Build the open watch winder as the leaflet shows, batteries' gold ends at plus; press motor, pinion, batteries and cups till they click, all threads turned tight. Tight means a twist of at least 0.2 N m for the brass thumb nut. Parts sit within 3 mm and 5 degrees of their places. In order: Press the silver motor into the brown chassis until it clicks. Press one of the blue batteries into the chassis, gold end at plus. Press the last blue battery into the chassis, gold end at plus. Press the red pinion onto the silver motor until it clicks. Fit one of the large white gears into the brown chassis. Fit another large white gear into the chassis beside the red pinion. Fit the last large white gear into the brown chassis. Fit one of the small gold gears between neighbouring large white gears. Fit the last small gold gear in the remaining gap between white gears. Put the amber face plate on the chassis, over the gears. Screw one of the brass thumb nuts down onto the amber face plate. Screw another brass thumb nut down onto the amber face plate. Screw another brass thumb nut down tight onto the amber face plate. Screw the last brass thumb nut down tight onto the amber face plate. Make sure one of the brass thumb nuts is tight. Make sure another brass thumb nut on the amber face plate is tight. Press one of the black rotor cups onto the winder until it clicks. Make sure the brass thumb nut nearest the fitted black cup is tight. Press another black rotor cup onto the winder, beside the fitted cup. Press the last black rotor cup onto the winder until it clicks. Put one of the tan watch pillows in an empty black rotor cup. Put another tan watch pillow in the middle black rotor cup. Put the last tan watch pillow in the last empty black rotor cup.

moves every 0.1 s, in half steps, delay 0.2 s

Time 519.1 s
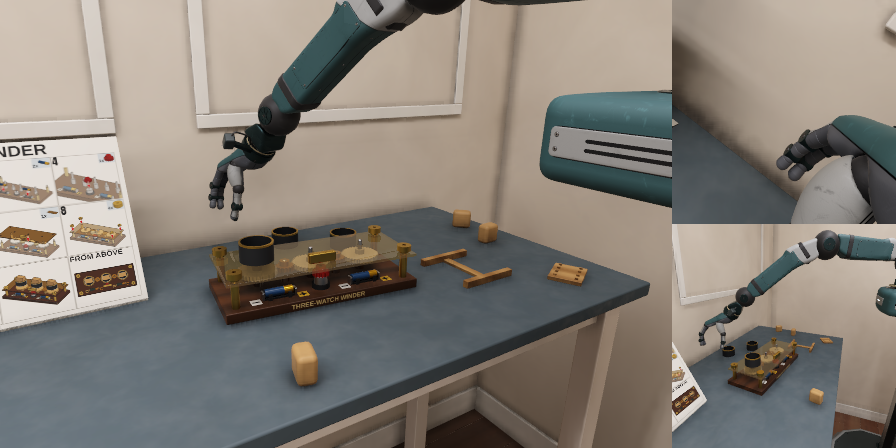C518 R446568492482598491440496580070t515504624i523590625m506589625e535474428

R581516557508494486500
R579514550507494487500
R578512546507496487500
R565518537505496489500
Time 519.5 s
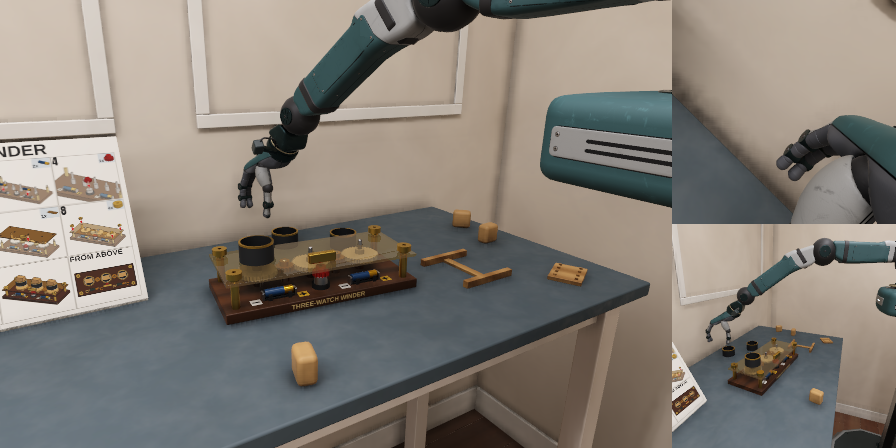C518 R461572506493600497437497577070t515504624i523590625m506589625e540474435

R542526523
R520524511501498496500
R509512505
hold
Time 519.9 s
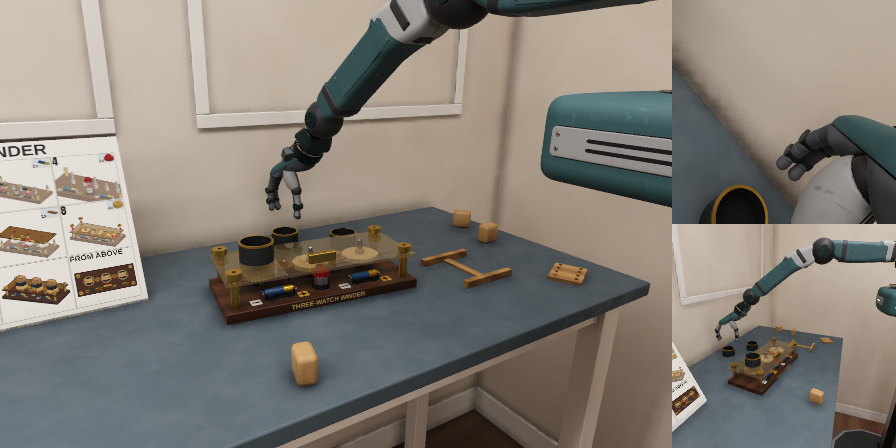C518 R473576512499600500435499576070t515504624i523590625m506589625e544475438

hold
hold
R493514493
R486528486500498500500
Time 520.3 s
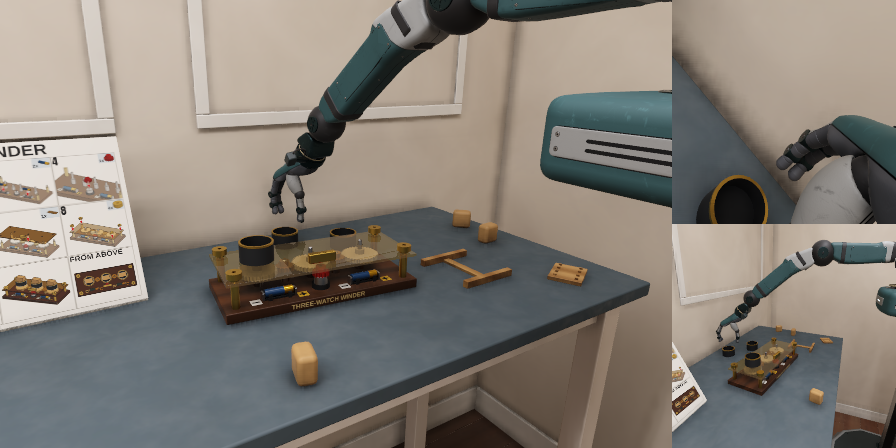C518 R474577513500600500434500575070t515504624i523590625m506589625e544475438

R487538488
R493540493500498500500
R497536497
R499526499
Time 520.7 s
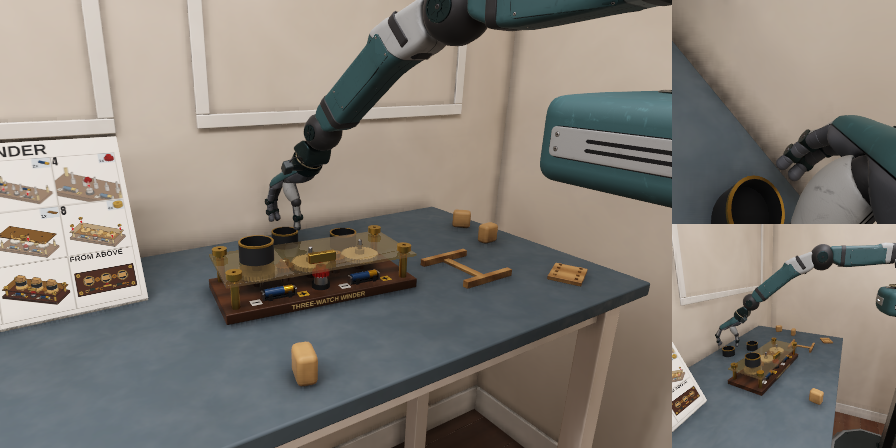C518 R471583510500600500433500575070t515504624i523590625m506589625e543483437

R499514499
hold
hold
hold
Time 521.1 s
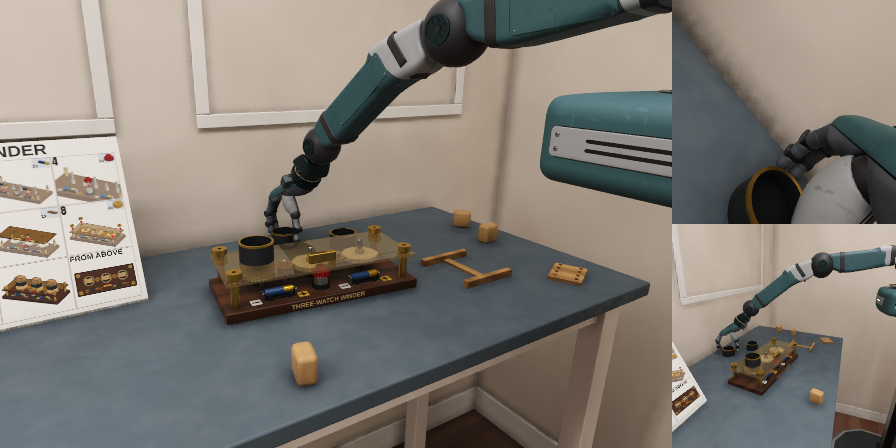C518 R471588510500600500433500574070t515504624i523590625m506589625e543487437

Rt500505500i500495500m500495500
hold
Rt500505500i500495500m500495500
Rt500505500i500495500m500495500
Rt500504500i500495500m500495500
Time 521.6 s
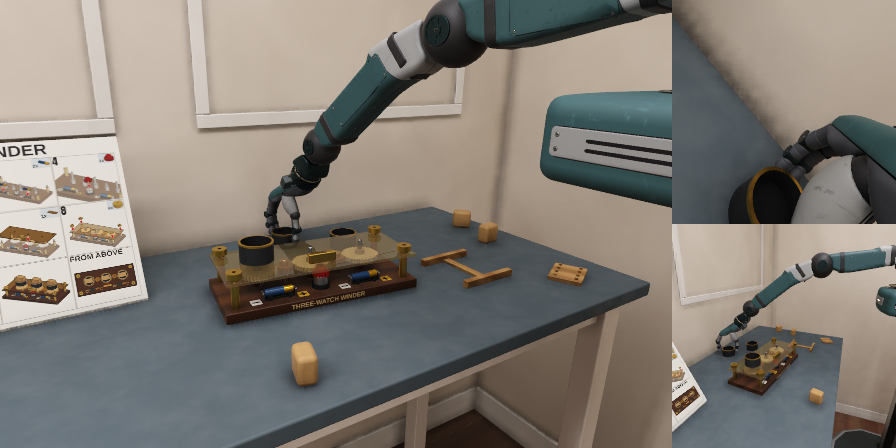C518 R471588510500600500433500574061t515509624i523585625m506585625e543487437

Rt500504500i500495500m500495500
Rt500499500i500495500m501500500
Rt500507500i500497500m500497500
Rt501523497i500491499m500490498
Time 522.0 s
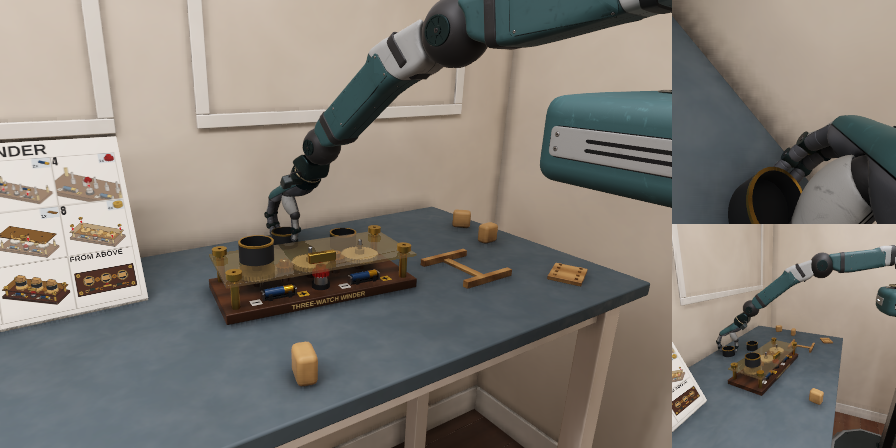C518 R471588510500600500433500574055t515510624i523580625m506581625e543487437

Rt503538491i499485497m499483495
Rt503540489i498482496m499481494
Rt503540489i498479496m499479494
Rm500479494
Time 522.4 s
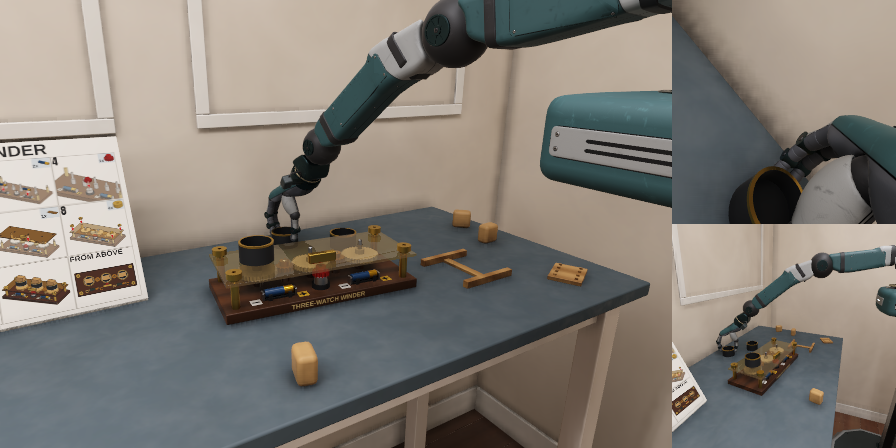C518 R471588510500600500433500574051t515514624i524580625m506581625e543487437

hold
Rt503540488
R500486500
R501464501
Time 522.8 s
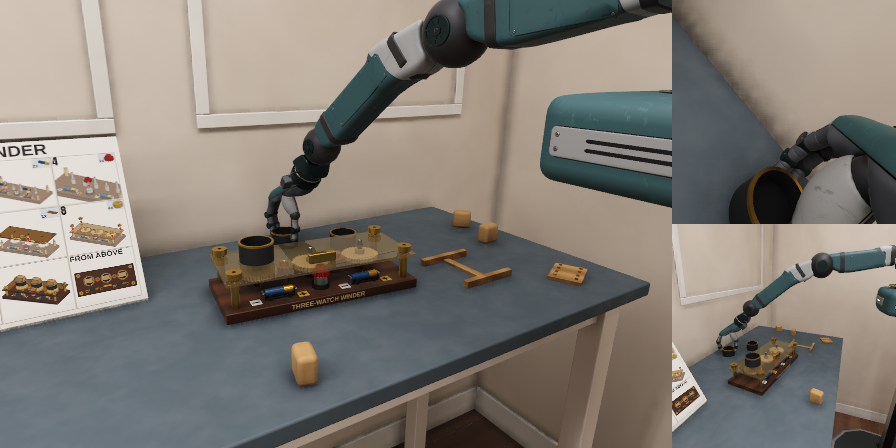C518 R471588510500600500433500574051t515513625i524579625m506580625e543487437

R498440493500498500500
R491422478500496500500
R482426452499494499500
R476446427499490499500
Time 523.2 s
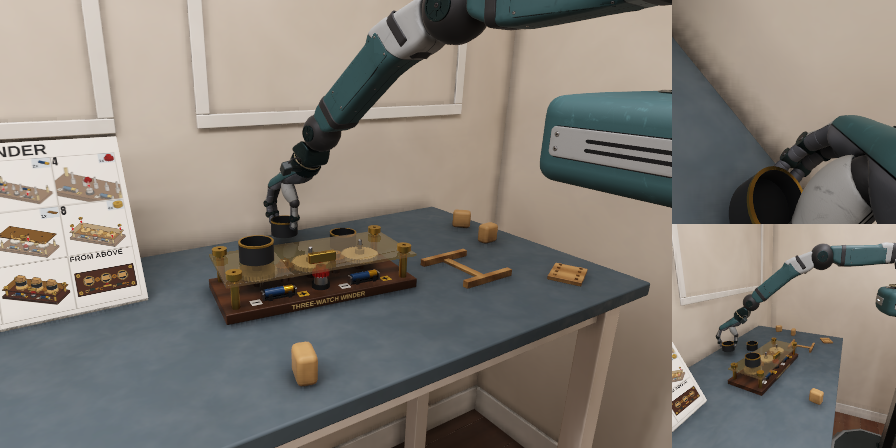C518 R470577508500600500432499573051t515514624i524579625m506580625e542474436

R485464408500488500500
R503476401500488500500
R523482400499490499500
R542486404499494499500
